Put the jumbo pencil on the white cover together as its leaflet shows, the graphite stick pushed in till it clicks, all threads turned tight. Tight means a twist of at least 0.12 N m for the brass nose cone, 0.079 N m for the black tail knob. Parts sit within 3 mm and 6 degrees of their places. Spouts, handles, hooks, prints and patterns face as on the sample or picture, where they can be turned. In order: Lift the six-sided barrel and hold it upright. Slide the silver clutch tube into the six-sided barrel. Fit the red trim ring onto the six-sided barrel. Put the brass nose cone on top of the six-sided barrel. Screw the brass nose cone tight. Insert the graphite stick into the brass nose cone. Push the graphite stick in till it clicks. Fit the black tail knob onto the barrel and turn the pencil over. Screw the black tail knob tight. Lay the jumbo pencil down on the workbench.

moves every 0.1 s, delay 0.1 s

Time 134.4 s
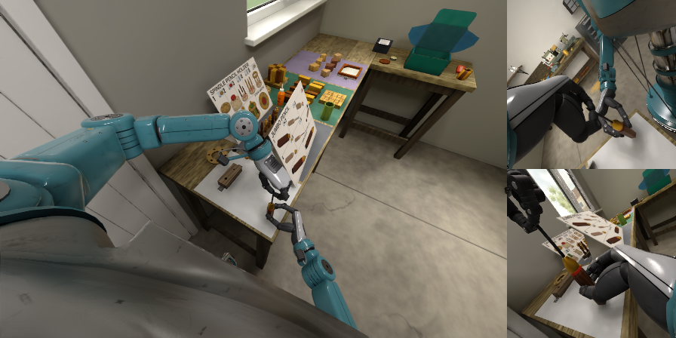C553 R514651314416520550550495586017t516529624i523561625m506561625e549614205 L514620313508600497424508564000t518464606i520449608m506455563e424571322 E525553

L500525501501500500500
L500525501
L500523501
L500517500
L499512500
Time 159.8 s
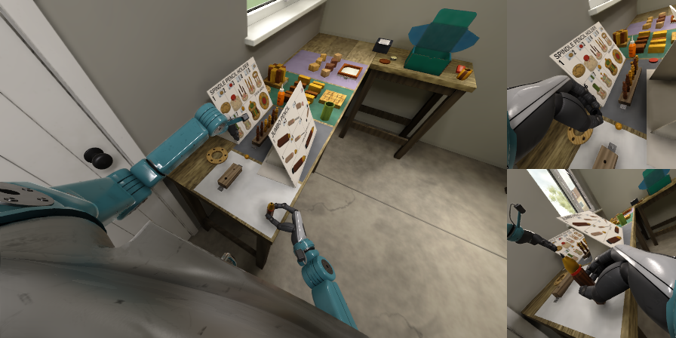C553 R514651314416520550550495586018t516528624i524561625m506561625e549614205 L482625380535593512529501404014t516468624i524440625m507439626e422596301 E525553

L518499448499519500500
L518501448499518499500
L518502448499518499500
L518504449500520500500
L519508449500521500500e484497489
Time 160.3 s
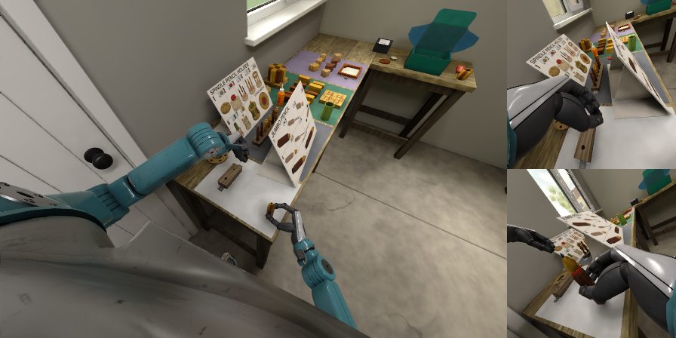C553 R514651314416520550550495586018t516528624i524561625m506561625e549614205 L491625352537593499496500400014t516468624i524440625m507439626e412597292 E525553

L517510454499521500500e486496492
L513511462499519499500e489496494
L510511471499514499500
L507510479499507500500
L506510484500503500500
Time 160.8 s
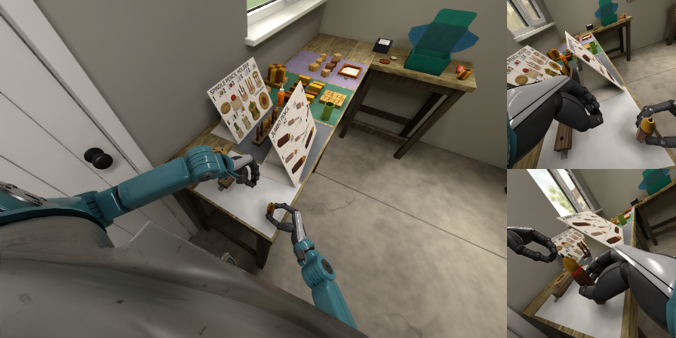C553 R514651314416520550550495586018t516528624i524561625m506561625e549614205 L498630331535593487465500406014t516468624i524440625m507439626e405596287 E525553

L505511486
L504513487
L504514489
L503515490
L503516492
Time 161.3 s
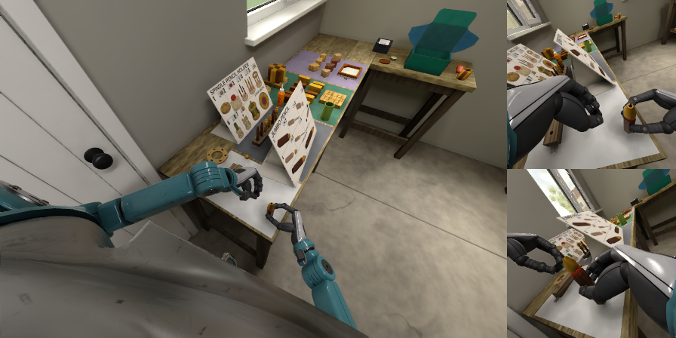C553 R514651314416520550550495586018t516528624i524561625m506561625e549614205 L501637325535593486464500407014t516468624i524440625m507439626e406599282 E525553

L502517494
L501518497
L500519499
L500519499
L500518500
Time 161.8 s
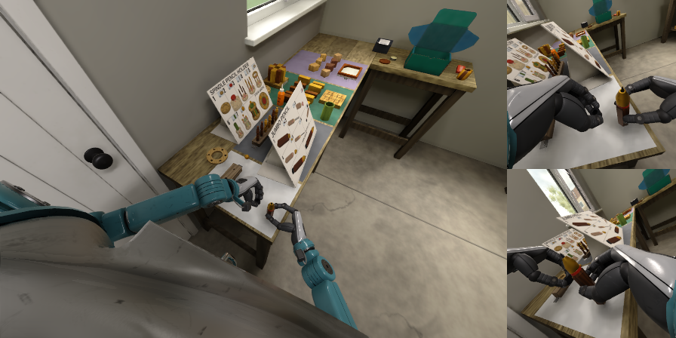C553 R514651314416520550550495586018t516528624i524561625m506561625e549614205 L501646322535593486464500407014t516468624i524440625m507439626e408601278 E525553

L500518500
L500518500
L500519499
L500519500
L500518500
